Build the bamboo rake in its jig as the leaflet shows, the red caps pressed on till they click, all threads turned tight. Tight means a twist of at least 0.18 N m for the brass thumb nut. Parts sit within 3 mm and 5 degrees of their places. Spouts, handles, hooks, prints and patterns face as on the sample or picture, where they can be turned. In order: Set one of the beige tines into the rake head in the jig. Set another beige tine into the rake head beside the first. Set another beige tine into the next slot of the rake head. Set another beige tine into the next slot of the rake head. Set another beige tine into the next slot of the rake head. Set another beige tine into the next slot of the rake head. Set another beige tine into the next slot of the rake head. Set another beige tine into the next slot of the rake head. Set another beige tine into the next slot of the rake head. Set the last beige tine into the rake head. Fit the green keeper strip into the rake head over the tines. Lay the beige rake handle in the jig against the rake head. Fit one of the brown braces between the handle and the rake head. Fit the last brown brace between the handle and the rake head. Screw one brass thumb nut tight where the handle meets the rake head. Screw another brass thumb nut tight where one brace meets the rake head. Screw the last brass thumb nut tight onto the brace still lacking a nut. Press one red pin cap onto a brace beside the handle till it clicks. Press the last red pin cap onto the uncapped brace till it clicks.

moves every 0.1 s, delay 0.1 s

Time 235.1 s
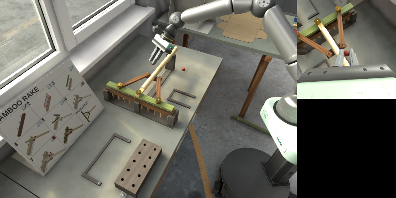C546 R502679483449580468447500585016e617605485

R486501481
R493500491500501500500
R498500497
hold
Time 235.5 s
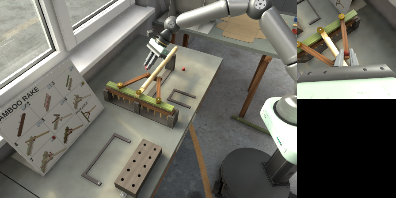C546 R496679476449580469449500586016e612605481

hold
R500508501
R500516501
R500517500
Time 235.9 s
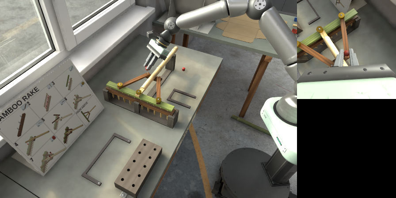C546 R496681476449580469449500586016e611605481

R500512500
R500509500
R500508500
R500508500
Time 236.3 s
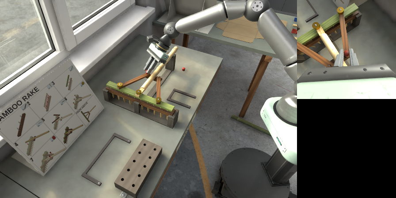C546 R496687476449580469449500586016e610608482

R500507500
R500508500
R500507500
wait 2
R500502500
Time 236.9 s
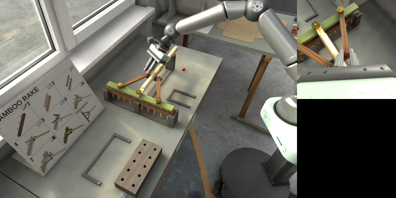C546 R496687476448580469449500586016e611608483

R500499500
R500498500
hold
hold
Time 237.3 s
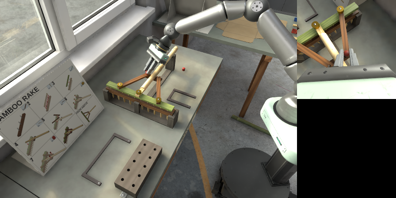C546 R496687476449580469448500586016e610608482

R500498500
hold
R500500500
R500501501500500500510
hold
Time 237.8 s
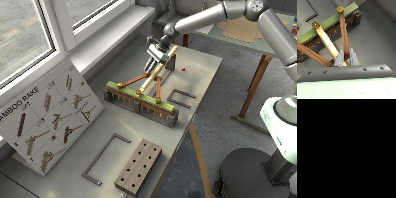C546 R496687476449580469449500586016e610608482

hold
hold
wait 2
R501490500501501499500
R504480503502503497505
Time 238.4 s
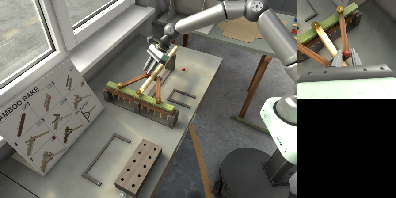C546 R496687476449580469448500586026e610608482

R514481511503506493500
R525490521503509489500
R534499528504510487500
R539506533504510487500
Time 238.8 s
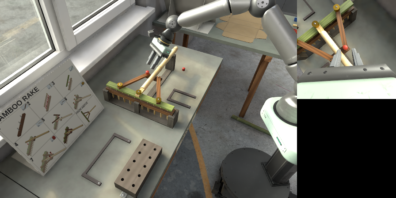C546 R502680481455586477456501590031e613600477

R542509535503510487500
R543509535503511487500
R542508534504511487500
R542509534504510487500
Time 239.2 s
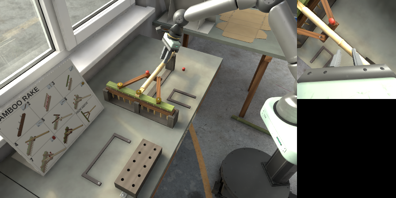C546 R521683496470594488472504596031e617594474

R542509534504510487500
R542511533503510487500
R539518530503509488500e501505506
R534527527503508489500e498510510
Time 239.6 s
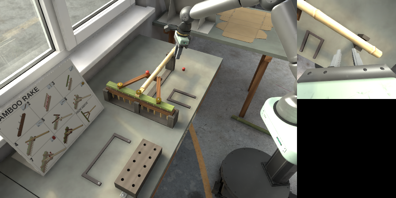C546 R539687511487599496488502599031e619592474

R525536520502506492500
R515541512501504495500
R507536505
R501525501501500499500
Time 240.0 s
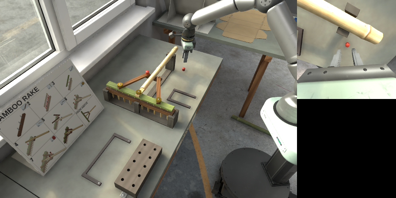C546 R551702520499600499498501600031e618598479

R500512500
hold
hold
hold
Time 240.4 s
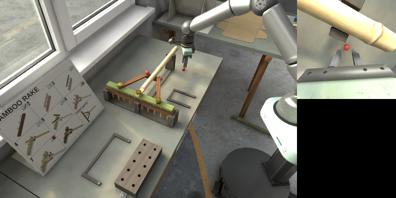C546 R551709520500600500498500600031e615601480

R500510500
R500519500
R500521500
R500517500
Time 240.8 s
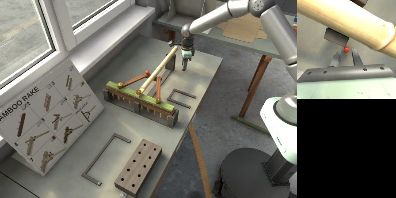C546 R551713520500600500498500600031e614603481

R500511500
hold
hold
R500500500500500500469
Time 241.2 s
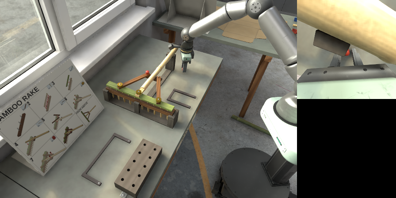C546 R551718520500600500498500600031e613605482

hold
hold
hold
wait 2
R499488500
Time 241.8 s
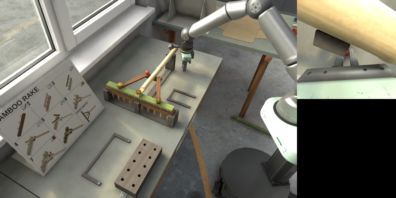C546 R551718520500600500498500600016e613605482

R498476497
R491470487
R482470477
R475473469
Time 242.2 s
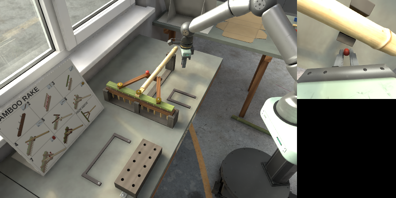C546 R548708516500600500498500600016e614601479

R472477464
R470479462
R470479462
R471480462
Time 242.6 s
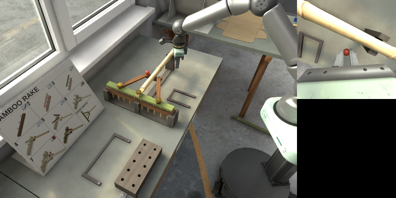C546 R537699503500600500498500600016e609596470

R471480462e489498484
R471479462
R471480462
R471481463
